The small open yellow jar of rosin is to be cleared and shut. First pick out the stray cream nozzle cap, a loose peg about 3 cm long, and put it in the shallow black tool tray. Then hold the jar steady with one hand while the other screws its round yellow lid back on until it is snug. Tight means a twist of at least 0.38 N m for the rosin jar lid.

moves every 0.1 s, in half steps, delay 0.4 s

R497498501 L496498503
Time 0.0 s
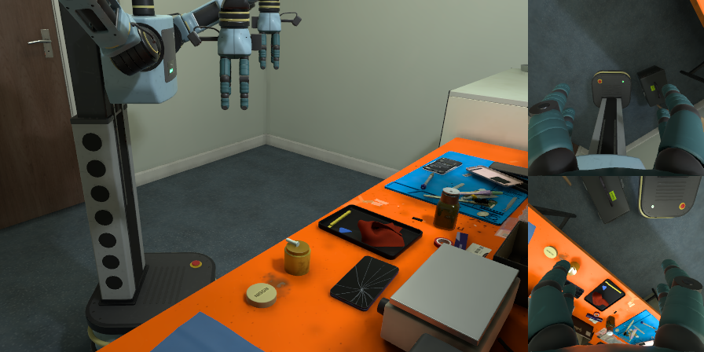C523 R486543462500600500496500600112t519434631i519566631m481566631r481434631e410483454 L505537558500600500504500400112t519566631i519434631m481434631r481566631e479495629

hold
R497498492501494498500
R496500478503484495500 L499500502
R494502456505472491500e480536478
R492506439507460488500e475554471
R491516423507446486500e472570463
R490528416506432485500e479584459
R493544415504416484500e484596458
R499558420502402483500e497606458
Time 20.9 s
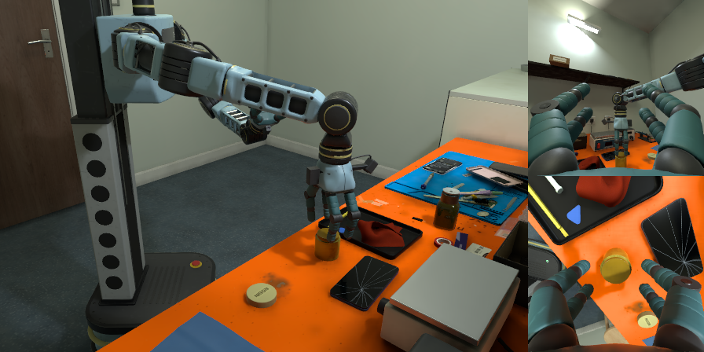C523 R534597426500600500535500406064t519460631i519540631m481540632r481460631e462528452 L509555511527438426406500465065t519541631i519459632m481459632r481541631e457581618

Rt500505500i500495500r500505500
Rt500505500i500495500m500495500r500505500
Rt500505500i500494500m500494500r500506500
R496498503t500506500i500494500m500494500r500506500
Rt500506500i500494500m500494500r500506500
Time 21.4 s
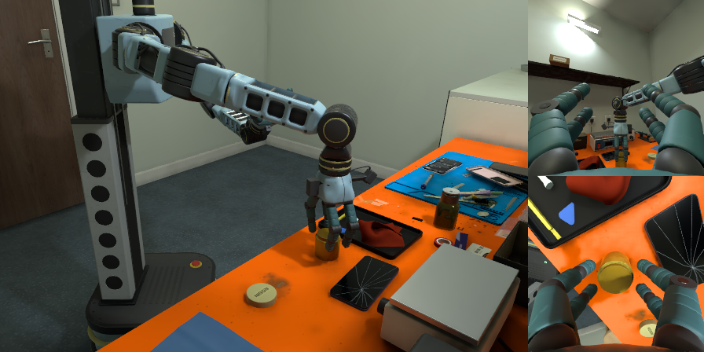C523 R534604426500600500535500406050t519468631i519534631m481535632r481466631e464531453 L509555510527438426406500465065t519541631i519459632m481459632r481541631e457581618

Rt500506500i500494500m500494500r500506500
Rt500501499i500494499m500498499r500501499
Rt500504498i500493498m500492498r500507498
Rt500510497i500485495m500483495r500516495
Rt500516495i500478492m500476492r500524492
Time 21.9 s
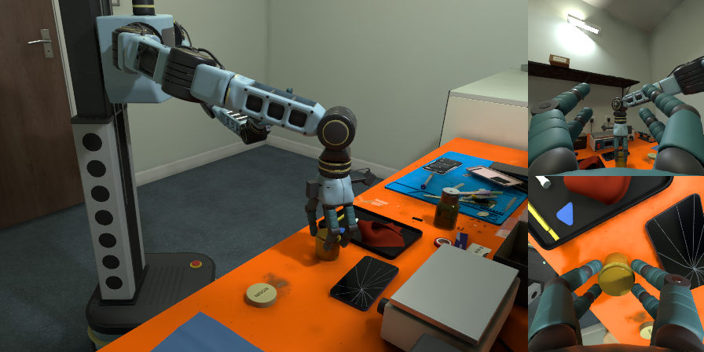C523 R534604426500600500535500406034t519476631i519526632m481528632r481474632e464531453 L509555511527438426406500465065t519541631i519459632m481459632r481541631e457581618

Rt500516495i500477491m500476491r500524491
hold
hold
R496496503
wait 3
R496478503
R497456505
R495420513
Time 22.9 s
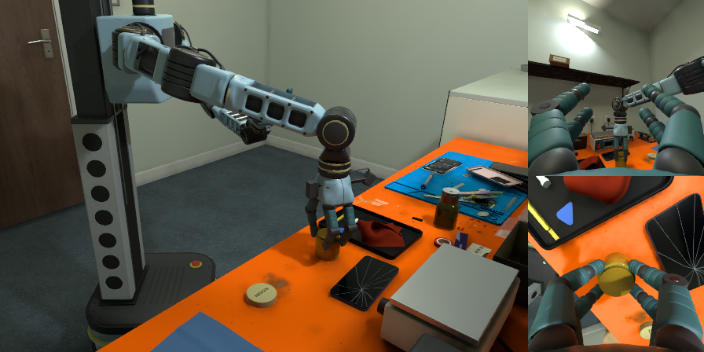C523 R534604426500600500535500406027t519479630i519523631m481525631r481477631e464531453 L509555510527438426406500465065t519541631i519459632m481459632r481541631e457581618

R490394527
R485382551
R476382576
R471392598
R465404613
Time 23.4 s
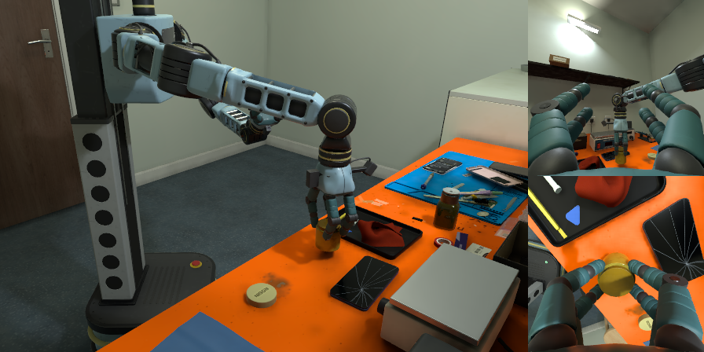C523 R534597427500600500535500406027t519479630i519523631m481525631r481477631e462528451 L509555510527438426406500465065t519541631i519459632m481459632r481541631e457581618

R465412622501502503500e474476489
R463416625e483478493
R464418628e494478499
R462418627e501478503
R462418627
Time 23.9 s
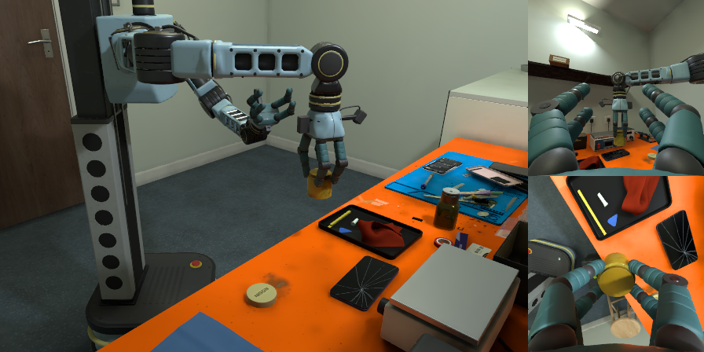C523 R529576443501600499535499406027t519479630i519522631m481525631r481477631e453522446 L509555511527438426406500465065t519541631i519459632m481459632r481541631e457580618

R462418627
R464420628
R464424628
R462438623
R462454615
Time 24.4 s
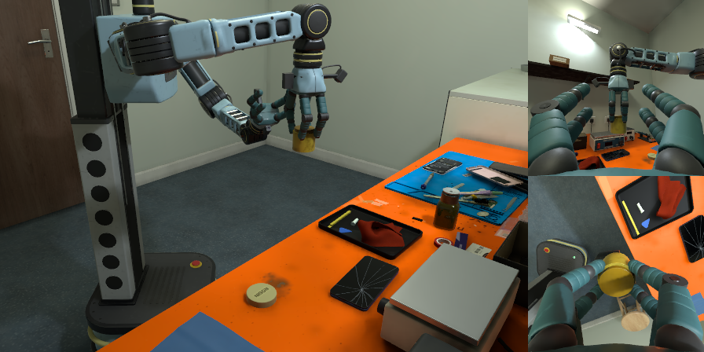C523 R523560468501600499534499406027t519479630i519522631m481525631r481477631e450517445 L509554511527438426406500465065t519541631i519459632m481459632r481541631e457580618

R463472609e529478522
R462488602e528476524
R467496589
R471500575
R477500560
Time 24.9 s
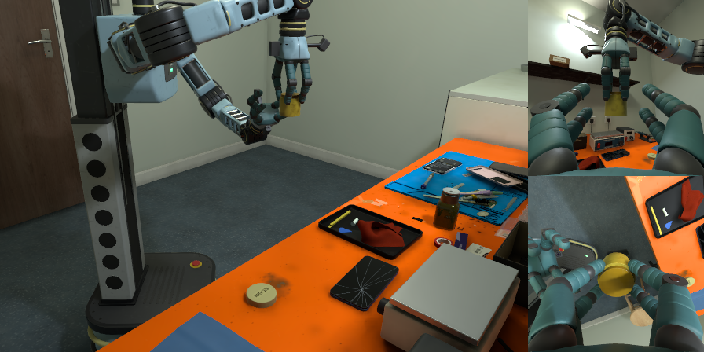C523 R516547491500600499534499406027t519479630i519522631m481525631r481477631e455512448 L509555511527438426406500465065t519541631i519459632m481459632r481541631e457580618

R481500549
R485498533
hold
hold
hold
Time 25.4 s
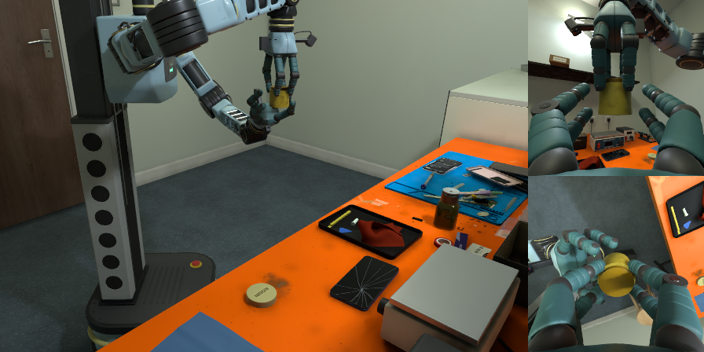C523 R511547507500600499534499406027t519479630i519522631m481525631r481477631e460509452 L509554511527438426406500465065t519541631i519459632m481459632r481541631e457580618

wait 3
R499500502
hold
Rt499513495i501478491m501477491r501523491
Ri501478491m501477491r501523491
Ri501478492m501477492r501523491
Ri501478492m501477492r501523491
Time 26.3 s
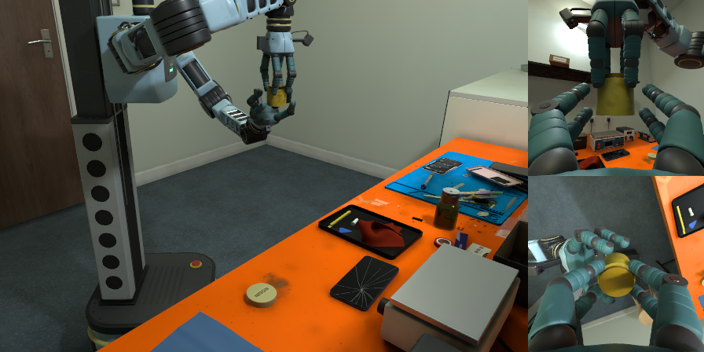C523 R510547510500600500534500406027t519479630i519522631m481525631r481477631e461508453 L509554511527438426406500465065t519541631i519459632m481459632r481541631e457580618

Ri501478492m501477492r501523491
Ri501478492m501477492r501523491
R495500502501498498500i501478492m501477492r501523491
R495502502i501478492m501477492r501523491
Ri501478492m501477492r501523491
Ri501478492m501477492r501523491
Ri501478492m501477492r501523491
Ri502478492m502477492r501523491
Rt499513496i502478492m502477492r502523491
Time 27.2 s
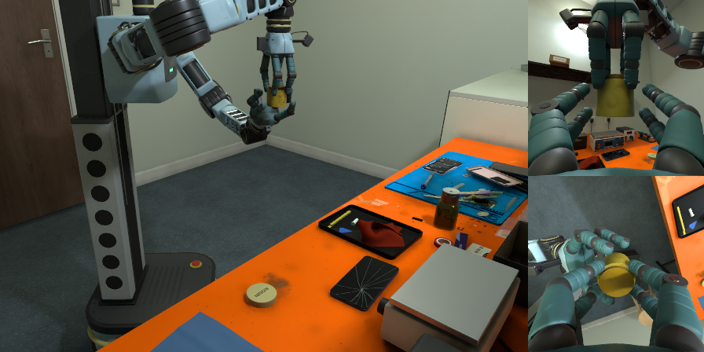C523 R510547510500600500535500406027t519479630i519522631m481525631r481477631e461509453 L509555511527438426406500465065t519541631i519459632m481459632r481541631e457580618

Ri502478492m502477492r502523491
Ri502478492m502477492r502523491 Lt500495500i500504500m500504500r500496500
Ri502478492m502477492r502523491
Ri502478492m502477492r502523491 Lt500495500i500504500m500504500r500496500
Ri502478492m502477492r502523491 Lt500495500i500504500m500504500r500495500
Ri502478492m502477492r502523491 Lt500495500i500505500m500505500r500495500
Ri502478492m502477492r502523491 Lt500495500i500505500m500505500r500495500
Ri502478492m502477492r502523491 Lt500495500i500505500m500505500r500495500
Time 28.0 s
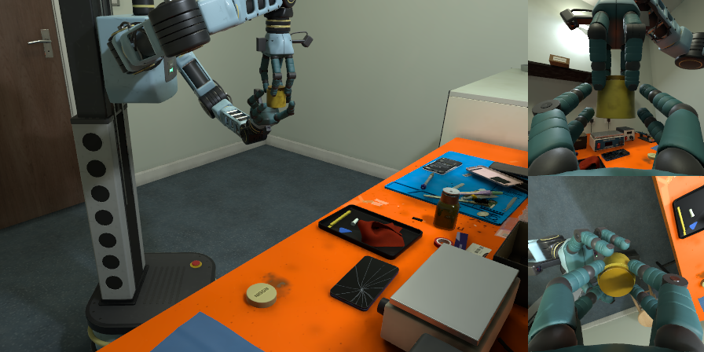C523 R509547510500600500535500406027t519479630i519522631m481525631r481477631e461509453 L509555511527438426406500465058t519536631i519462632m481462632r481538632e457580618

Ri502478492m502477492r502523491 Lt500495500i500505500m500505500r500495500
Ri502478492m502477492r502523491 Lt500495500i500506500m500506500r500494500
Ri502478492m502477492r502523491 Lt500501500i500506500m500506500r500494500
Ri502478492m502477492r502523491 Li500501499m500501499r500494499
Ri502478492m502477492r502523491 Lt500487497i500518495m500517495r500483495
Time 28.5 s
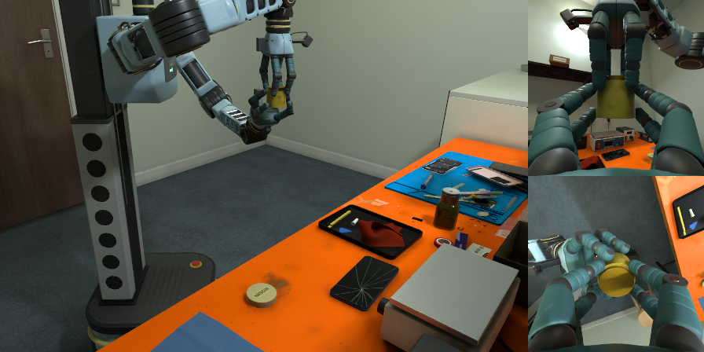C523 R509547510500600500535500406027t519479630i519522631m481525631r481477631e461509453 L509555511527438426406500465045t519529631i519468632m481468632r481531632e457580618

Ri502478492m502477492r502523491 Lt500475491i500534486m500534486r500466486
Ri502478492m502477492r502523491 Lt500468486i500546475m500545475r500455474
Ri502478492m502477492r502523491 Lr500456475
Ri502478492m502477492r502523491 Lm500545475
Ri502478492m502477492r502523491 Lt500471488r500457476
Ri502478492m502477492r502523491
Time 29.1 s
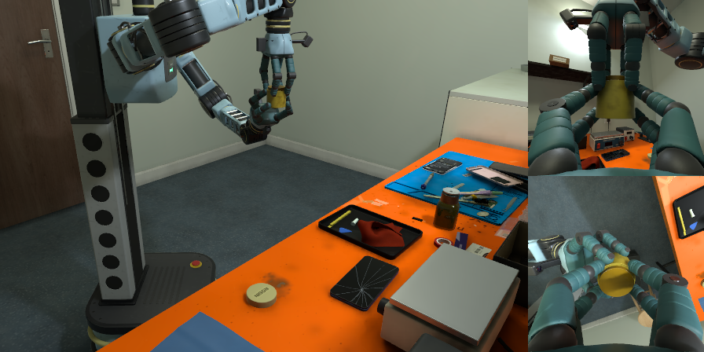C523 R509548510500600500535500406027t519479630i519522631m481525631r481477631e461509453 L509554510527438426406500465038t519526630i519472631m481473631r481526631e457580618

Ri502478492m502477492r502523491
Ri502478492m502477492r502523491
Rt499510497i501483494m501482494r501518494
Rt500503499i500494498m500494498r500506498 L496498503498500499500
Rt500499500i500501500m500501500r500499500 L497500501496500498500
Rt500497500i500503500m500503500r500497500 L497500501494500499500e510492494
Rt500495500i500505500m500505500r500496500 L499500502494502499500
Rt500487500i500512500m500511500r500489500
Rt500486500r500489500
Rt500492500i500507500m500505500r500493500 L497498501
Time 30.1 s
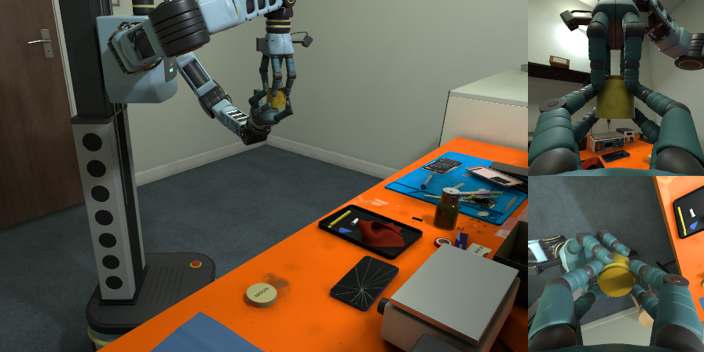C523 R509547510500600501535500406031t519477630i519524631m481526631r481475631e461509453 L509554510527437427406500465037t519526630i519472631m481473631r481526631e457580617

Rt500499500i500502500m500501500r500498500
Rm500499500
hold
hold
hold
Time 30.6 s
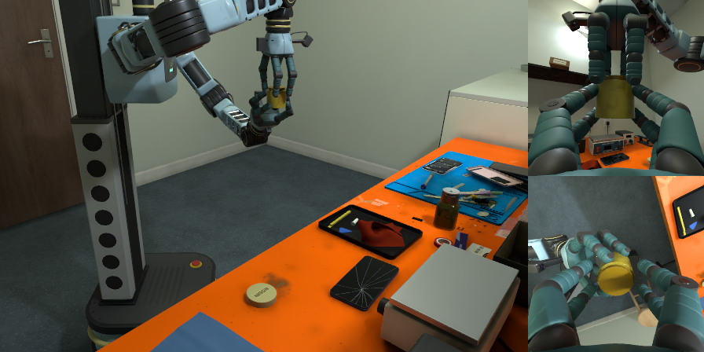C523 R509547510500600500535500406056t519463631i519535631m481536631r481464631e461509453 L509555510526435428406500466037t519526630i519472631m481473631r481526631e458579617

L495496504
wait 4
R497482501t500495500i500505500m500505500r500496500
R496464498
R495446484m500504500r500496500
R493442462
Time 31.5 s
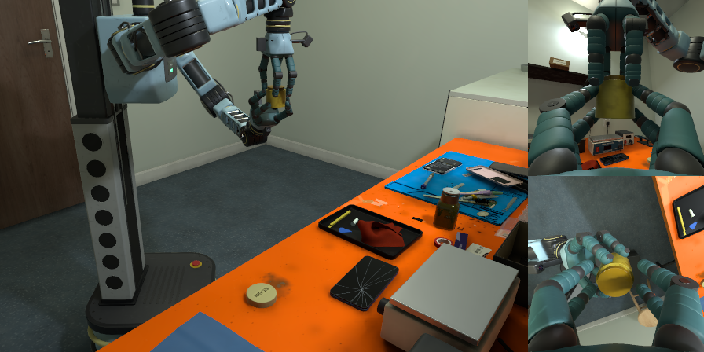C523 R509547510500600500535500406054t519465631i519535631m481536631r481464631e461509453 L509554511526435428406500466037t519526630i519472631m481473631r481526631e458579617

R492460426
R491486393
R490512373
R490530366
R487544366497500501500
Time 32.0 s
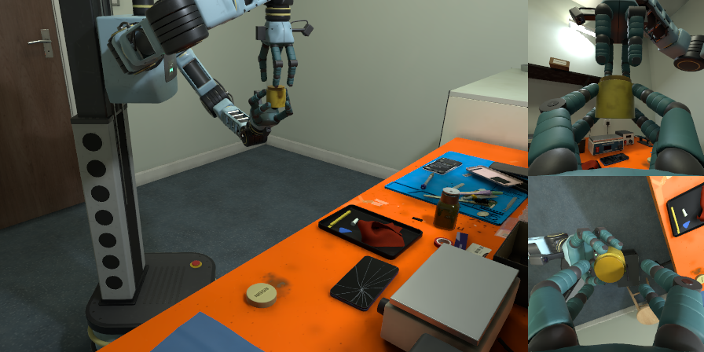C523 R509540506500600500535500406063t519460631i519539631m481540631r481460631e460507453 L509554511526435428406500466037t519526630i519472631m481473631r481526631e458579617

R488552369
R487560371
R488566374
R488568374
R488570374
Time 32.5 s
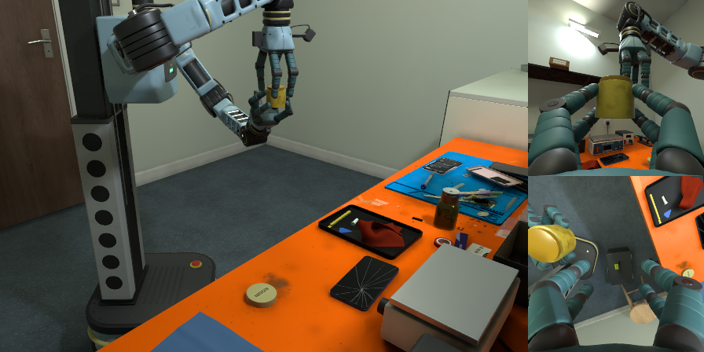C523 R507543481500600501535501406064t519460631i519540631m481540631r481460631e448514444 L509554510526436428406500466037t519526630i519472631m481473631r481526631e458579617

R488568374
R488568374
R488570374
R489570375
R488570374
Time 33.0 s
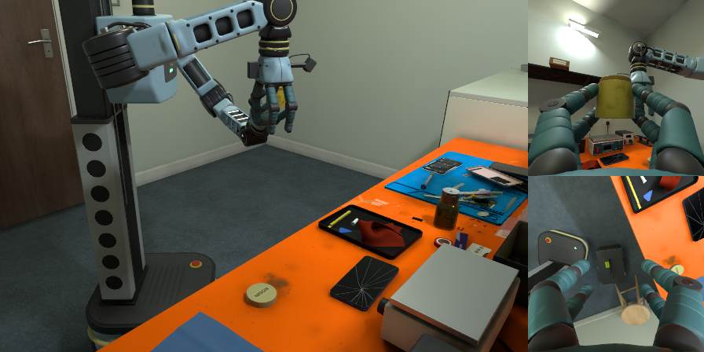C523 R506556456500600501535501406064t519460631i519540631m481540631r481460631e435522440 L509554510526436428406500466037t519526630i519472631m481473631r481526631e458579617

R489568372
R489568372
R488568374
R488570374
R488572376
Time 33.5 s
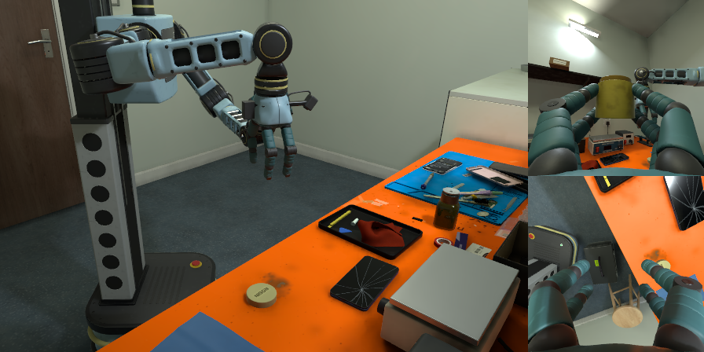C523 R504570431500600501535501406064t519460631i519540631m481540631r481460631e428524439 L509554511526436428406500466037t519526630i519472631m481473631r481526631e458579617

R490576386
R492582401e569504516 Le503498495
R491588423
R494586443
R495574466
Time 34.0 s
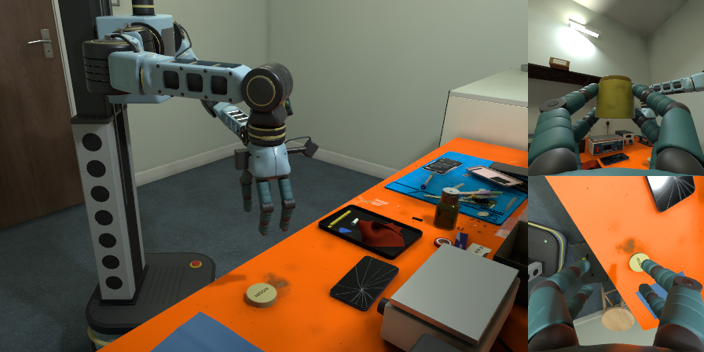C523 R502584406500600502535502406064t519460631i519540631m481540631r481460631e432525439 L509554511526436428406500466037t519526630i519472631m481473631r481526631e458579617

R498562483
R497540494
R498520499
hold
Li501545474m501545475r501457476
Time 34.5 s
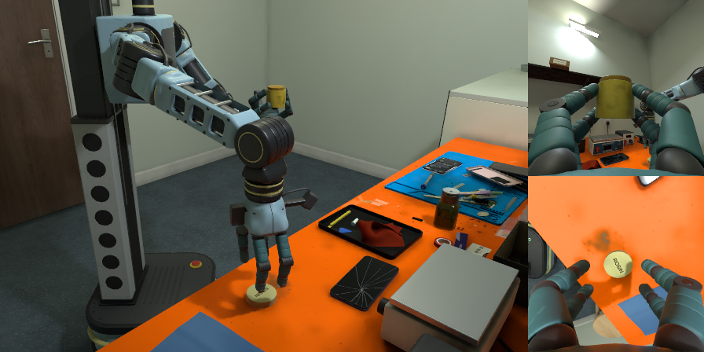C523 R501601393500600501535501406064t519460631i519540631m481540631r481460631e445527442 L509554511526436428406500466037t519526630i519472631m481473631r481526631e458579617

Li501545474m501545475r501457476
Li501545474m501544475r501457476
R498504504t500505500i500495500m500495500r500505500 Lt499471488i501545475m501544475r501457476
R495516504
R495526504t500505500i500495500m500495500r500505500
R495530504t500505500i500495500m500495500r500505500
R495526504t500505500i500495500m500495500r500505500
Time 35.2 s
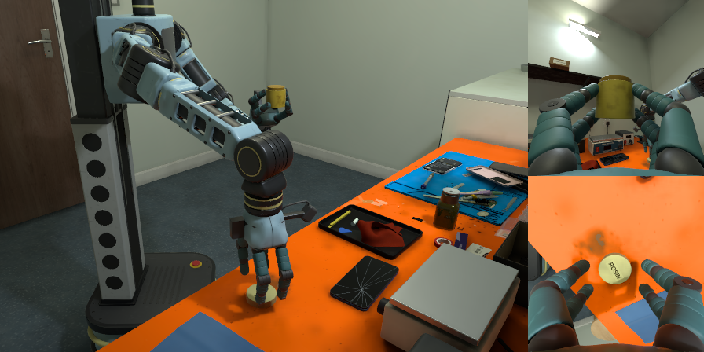C523 R501605392500600500535500406064t519460631i519540631m481540631r481460631e447529443 L509554511526435428406500466037t519526630i519472631m481473631r481526631e458579617

Rt500505500i500495500m500495500r500505500
Rt500505500i500495500m500495500r500505500
R498500504t500504500i500495500m500495500r500505500
R498498504t500504500i500495500m500495500r500505500
Rt500504500i500495500m500495500r500505500
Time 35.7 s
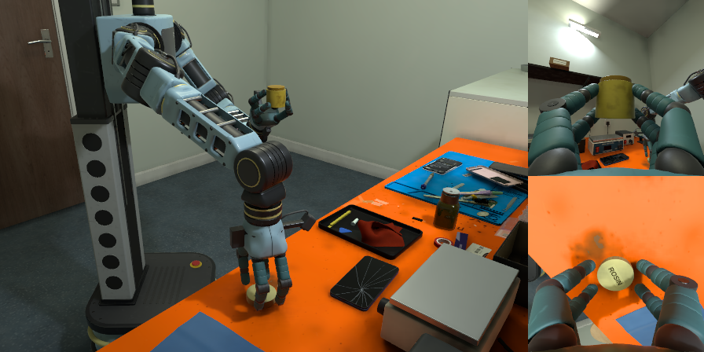C523 R501610392500600500535500406051t519467631i519534631m481534631r481466631e449532444 L509554511526435428406500466037t518526630i519472631m481473631r481526631e458579617

Rt500504500i500495500m500498500r500502500
Ri500495499m500494499r500506499
Rt500508498i500486496m500485496r500515496
Rt500513496i500478492m500476492r500523492
Rt499514495i500477492r500523491
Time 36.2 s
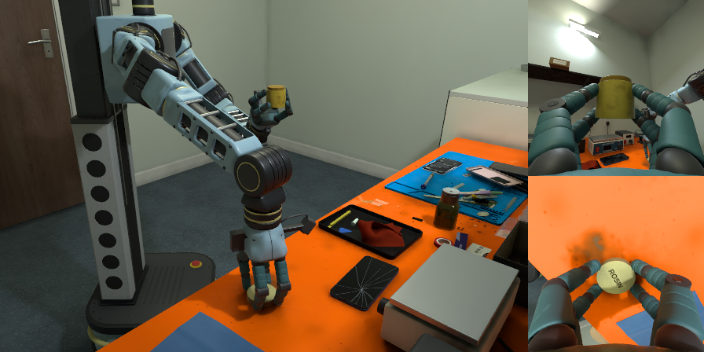C523 R501611392500600500535500406035t519474631i519526631m481526631r481474631e449532444 L509554511526435428406500466037t518526630i519472631m481473631r481526631e458579617

Rr500523492
Rm500478492
hold
R498488504
R498472504
R497442505
R497410510
R499388524
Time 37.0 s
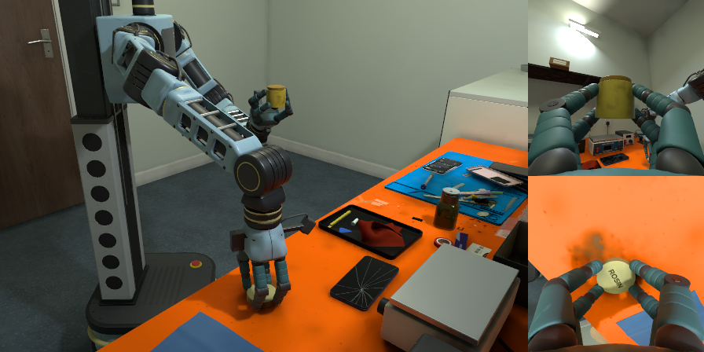C523 R501611392500600500535500406032t519476630i519524631m481525631r481475631e449532444 L509554511526435428406500466037t518526630i519472631m481473631r481526631e458579617

R499378545
R501382571
R502392594
R505404611
R504414622
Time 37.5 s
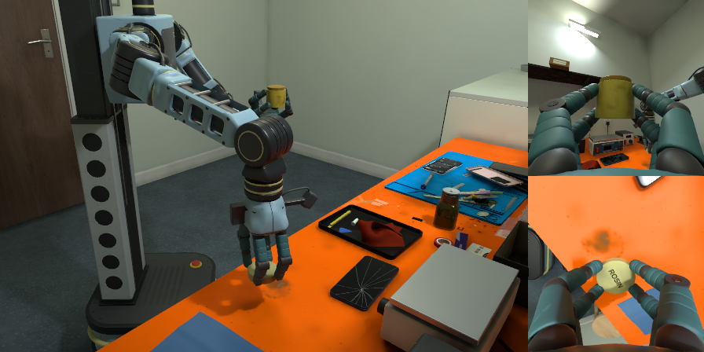C523 R501598394500600500535500406032t519476630i519524631m481525631r481475631e443527442 L509554510526435428406500466037t518526630i519472631m481473631r481526631e458579617

R506420625
R505422627
R506424630
R504424629
R504424629
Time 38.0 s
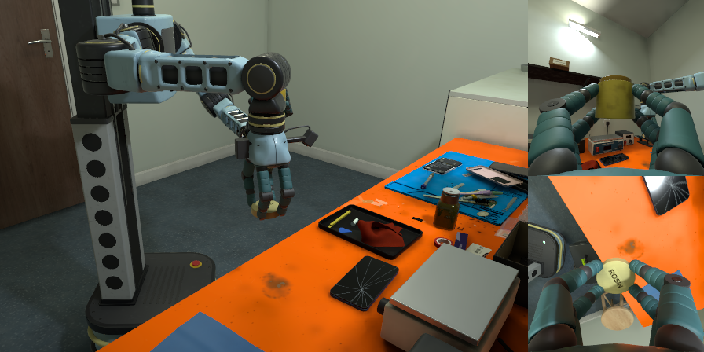C523 R503578413501600499535499406032t519476630i519524631m481525631r481475631e430525439 L509554511526435428406500466037t518526630i519472631m481473631r481526631e458579617

R506424630
R506424630
R506426630
R506426630
R506424630e557464516
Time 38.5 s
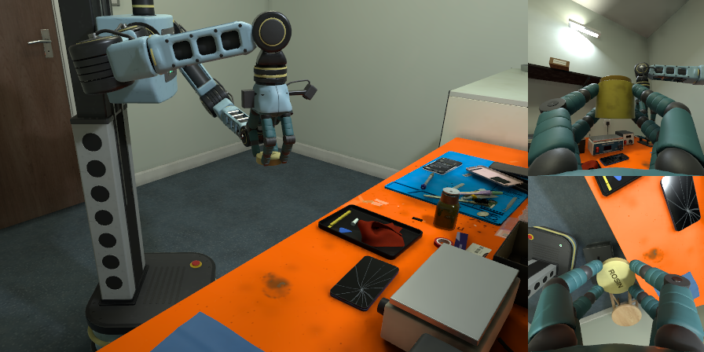C523 R504563438501600499535499406032t519476630i519524631m481525631r481475631e428524439 L509554511526435428406500466037t518526630i519472631m481473631r481526631e458579617

R505424632e562458519
R505426632e564450525
R504432633
R505440636
R505452641
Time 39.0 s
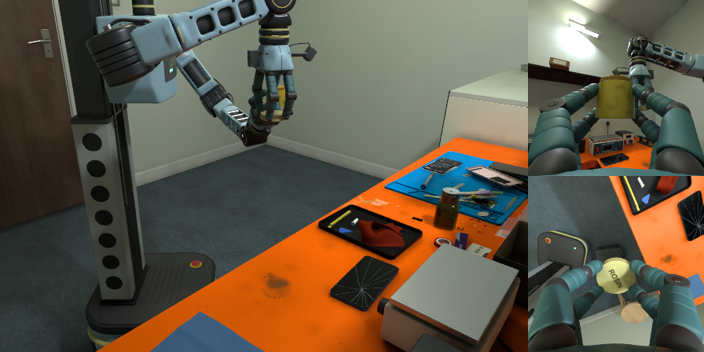C523 R506548463501600499535499406032t519476630i519524631m481525631r481475631e437520440 L509554511526435428406500466037t518526630i519472631m481473631r481526631e458579617

R507466644
R506484639
R505500627
R502516598e544478537
R500528564
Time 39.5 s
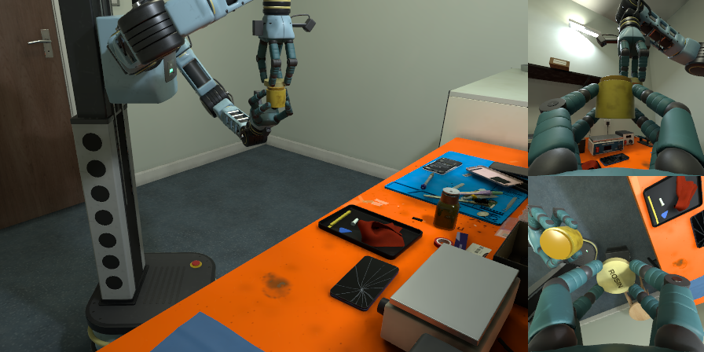C523 R508536489500600499535499406032t519476630i519524631m481525631r481475631e450511446 L509554511526435428406500466037t518526630i519472631m481473631r481526631e458579617

R499530536
R498522517
hold
hold
hold
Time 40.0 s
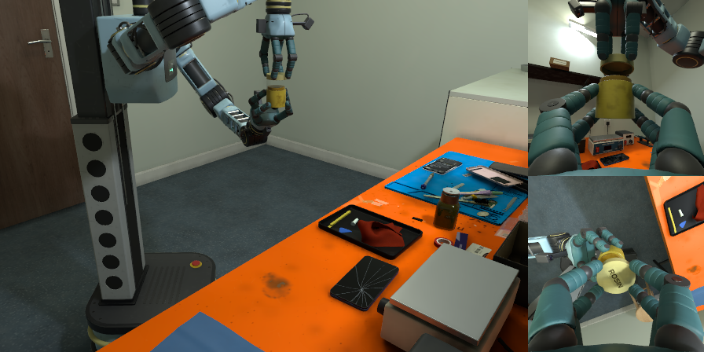C523 R509538509500600499535499406032t519476630i519524631m481525631r481475631e461505454 L509554511526435428406500466037t518526630i519472631m481473631r481526631e458579617

hold
R497504501502502501500
R496510500
R496514500
R496514500
R496512503
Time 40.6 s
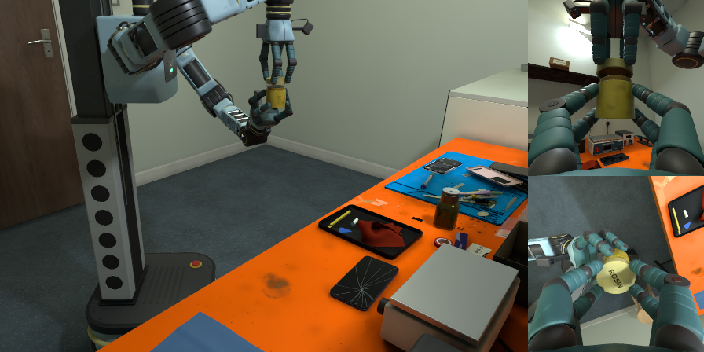C523 R509540510500600500535500406032t519476630i519524631m481525631r481475631e461505454 L509554511526435428406500466037t518526630i519472631m481473631r481526631e458579617

R496510503
hold
hold
hold
R498500504500524500500t500515496i500474490m500472489r500527490
